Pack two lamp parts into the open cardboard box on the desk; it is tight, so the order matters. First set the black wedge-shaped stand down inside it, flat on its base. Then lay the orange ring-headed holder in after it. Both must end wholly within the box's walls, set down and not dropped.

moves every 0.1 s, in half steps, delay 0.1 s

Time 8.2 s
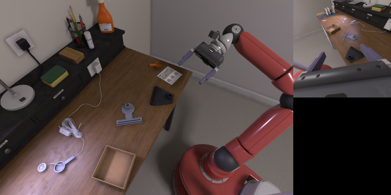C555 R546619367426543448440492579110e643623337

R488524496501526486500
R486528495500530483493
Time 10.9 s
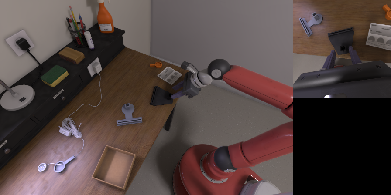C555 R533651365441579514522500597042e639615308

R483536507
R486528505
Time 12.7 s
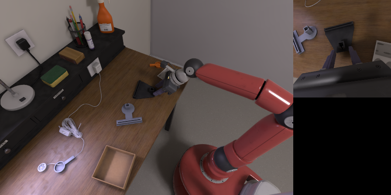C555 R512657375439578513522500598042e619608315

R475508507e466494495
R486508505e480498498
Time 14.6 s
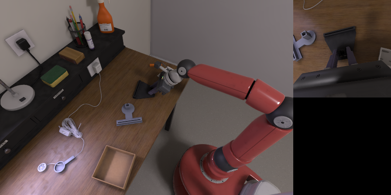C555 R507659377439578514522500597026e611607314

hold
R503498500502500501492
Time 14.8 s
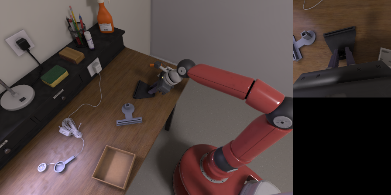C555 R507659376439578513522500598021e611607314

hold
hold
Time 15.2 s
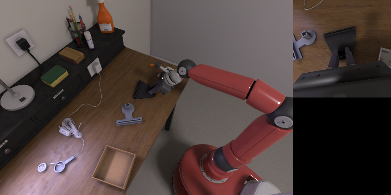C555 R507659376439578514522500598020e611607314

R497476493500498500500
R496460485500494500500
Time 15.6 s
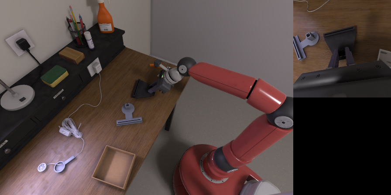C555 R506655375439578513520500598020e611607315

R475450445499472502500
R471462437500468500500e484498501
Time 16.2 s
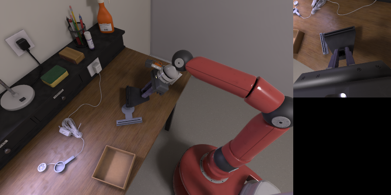C555 R498642357438578492488500599020e608607315

R473484431500462500500
R473484431500462500500
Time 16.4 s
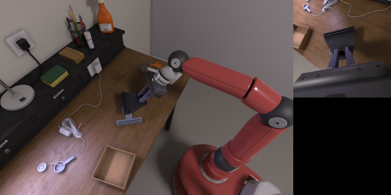C555 R495641350439578484474500597020e605606315

R472486433500462500500
R474486434499462502500
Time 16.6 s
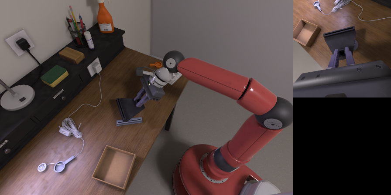C555 R492639342443578476461500592020e600606314

R473486431500462503500
R472488433504464505500
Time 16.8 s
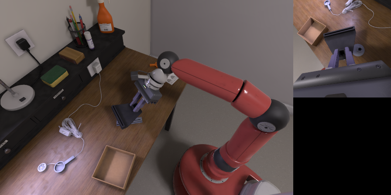C555 R489638335446578468448500586020e595606311

R472492433506464509500
R472498433506466512500
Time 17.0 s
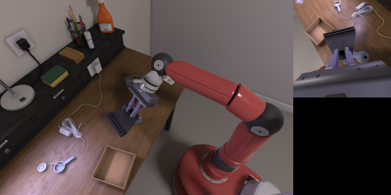C555 R486637328450578462437498578020e590606308

R470500432508466513500
R470500432509468514500
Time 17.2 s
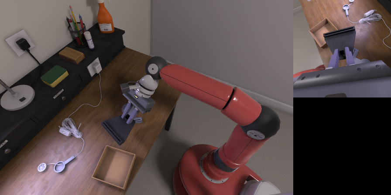C555 R483637323452577458430495571020e587606306

R469500433510468517500
R470500432510466517500
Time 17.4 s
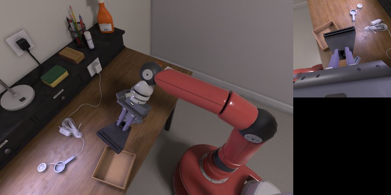C555 R479637313454576454421488560020e584607304

R469502433510468517500
R471502435508468516500
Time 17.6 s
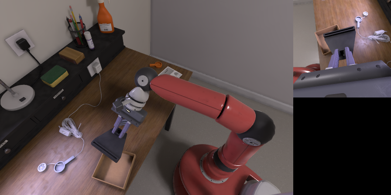C555 R476637306455575452415480549020e582607302

R475504442508472513500
R479508450507478510500
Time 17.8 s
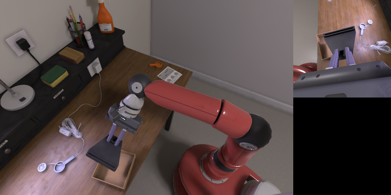C555 R472638299456574449411474538020e579608299

R485510462504486508500
R490512476501492506500
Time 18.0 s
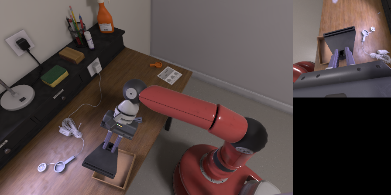C555 R470639294458574447409470529020e576609297

R495510486500496503500
R500506493
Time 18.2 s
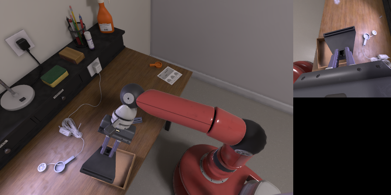C555 R469640291458574447409468526020e575609296

R502502497
hold
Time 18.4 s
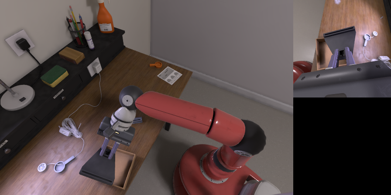C555 R468641290459574446409467525020e575609295

hold
hold
R509502504
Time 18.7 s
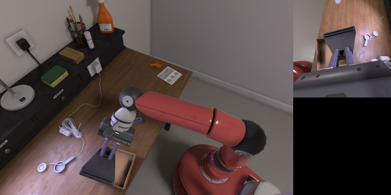C555 R468642290459574446409467525020e575609295

R517510507500502500500
R526518509500504500500
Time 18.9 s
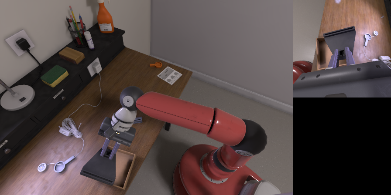C555 R469642290459574447409467525020e576609296

R530524507
R528530503500502500500
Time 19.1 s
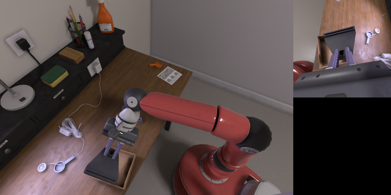C555 R471645291458574447409467527020e579608297

R521536498
R516532494
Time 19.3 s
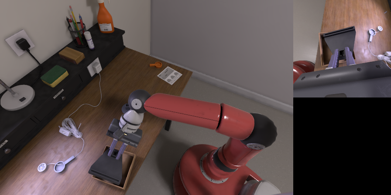C555 R474648291458574447410467527020e583607300

R515524496
R512512497500500497500
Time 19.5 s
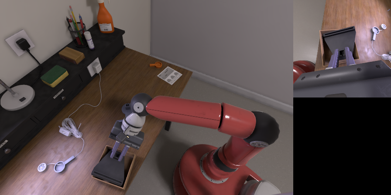C555 R475652291458574448409467527020e585607301

R508506499497500493500
R504506501495500486500
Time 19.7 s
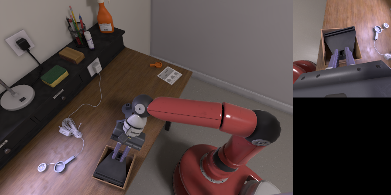C555 R476653290459574447409469527020e586607302

R502508501493500483500
R500510500492500480500
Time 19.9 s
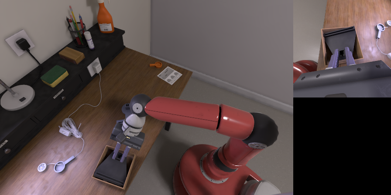C555 R476654291463575446407475528020e584607300

R499512502492500477500
R499512502492500477500
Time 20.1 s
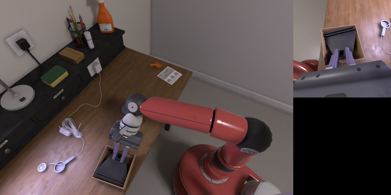C555 R476655291469577444406483529020e579608297

R499512502494500478500
R500508500496500482500
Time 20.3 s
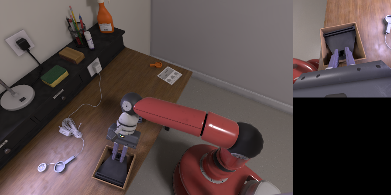C555 R476656291474577442405490529020e573610294

R500506500495500486500
hold
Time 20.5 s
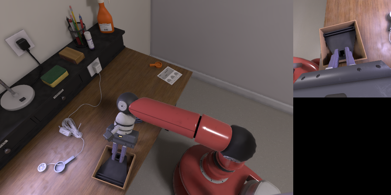C555 R476658291480578441404498529020e568612292

hold
hold
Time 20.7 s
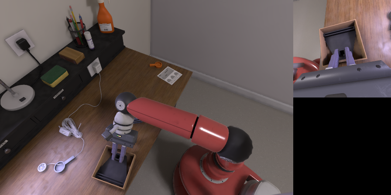C555 R475658291482578440404500529020e566612291

R503500500500500500511
hold
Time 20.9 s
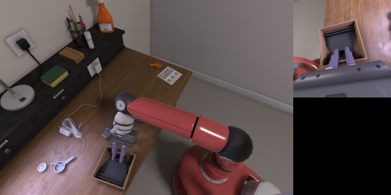C555 R475658291482578440404500529021e566612291

hold
hold
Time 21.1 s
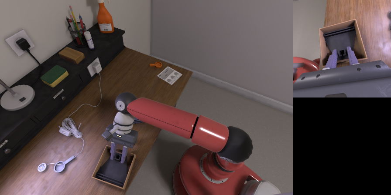C555 R475658291482578440404500529031e566613291

R502492501
R502486501e501498506
R505476506500502500500e506498509
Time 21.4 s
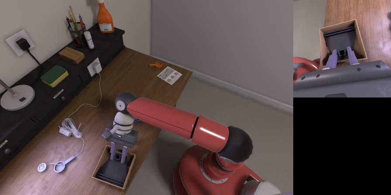C555 R475658291482578440404500529031e566613291

R510464517500506500500e510496510
R516458536502512501500e518492513
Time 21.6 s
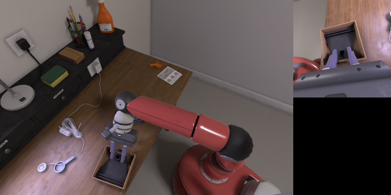C555 R476656291482578440404500530031e567612293

R522458558500520503500e529488521
R528464574499528502503e540486526
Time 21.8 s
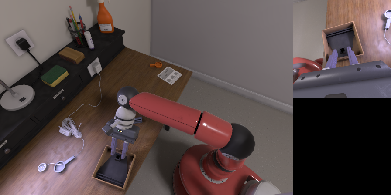C555 R477652295479578441406500533031e569611294

R532472585499532502500e547484531
R532482589499536502503e554484534
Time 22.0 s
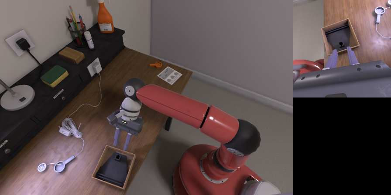C555 R479648302473578443409499542035e573610297

R531492587499538502500
R530496585500538503504
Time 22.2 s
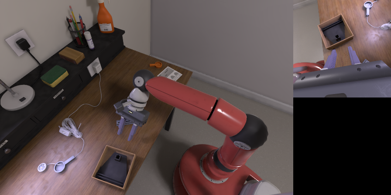C555 R483646312465577447416499554038e579608301

R531498584500538503500
R532498585500540503504
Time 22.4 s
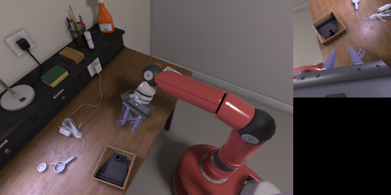C555 R485646321458577452424499565042e585607305

R531498587499540502500
R531496587499538502504e555502537
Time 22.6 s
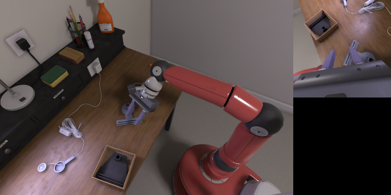C555 R488646328452576456431498573046e593606310

R531498587500538503500e547502527
R533498588500540503503e545504520
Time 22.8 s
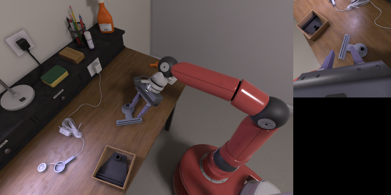C555 R491646339445576465445499584050e599606315

R534498586500540503500e536504511
R534498586499538502504e528502505
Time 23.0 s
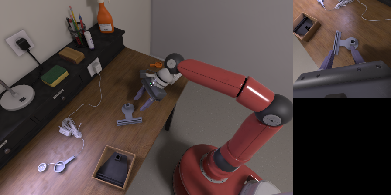C555 R495646348439575473458498591053e604607317

R534496586499538502500e520502502
R533498588499540502504e514502498
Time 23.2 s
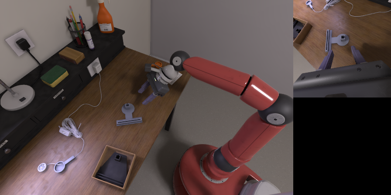C555 R498645357436574482471498596057e607607318

R534498586500540503500e507500493
R536498587502538501504e500498493
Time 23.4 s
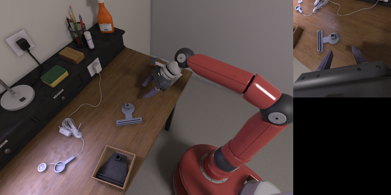C555 R500645365434574489482499598061e608607318

R536498587502538501500
R534498589499538502503
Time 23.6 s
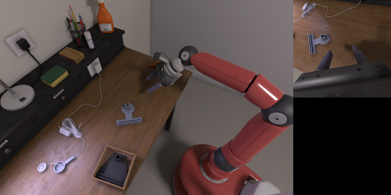C555 R505645376432573501499499600065e608607317

R536498587499540502500
R536498587500540503504
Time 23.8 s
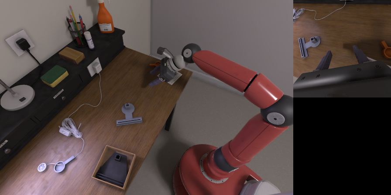C555 R508645386433573510513499599068e607607316

R537498586500538503500
R536500583500534503504
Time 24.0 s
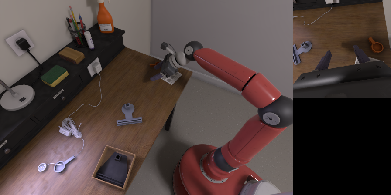C555 R512645395434573519528500596072e604606315

R533500578500530500500e403500477
R528500570500522500503
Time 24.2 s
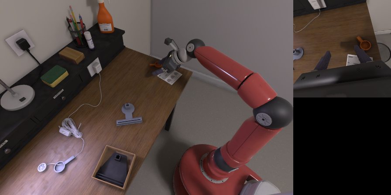C555 R515645402436572525537500593076e599606314

R526506563500512500500
R525506555502506501500
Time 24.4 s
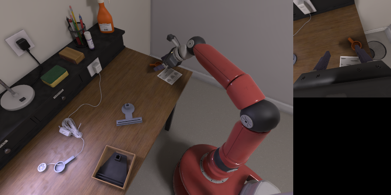C555 R518645411439573532547500588079e587607312

R522506545
R515504533
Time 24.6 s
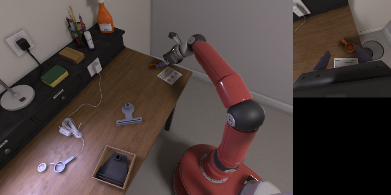C555 R521646417440572534549500587079e579608313

R511502523
R508498513
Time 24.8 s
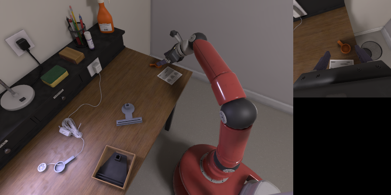C555 R522647421440572534550500587079e575609316

R505498504
hold
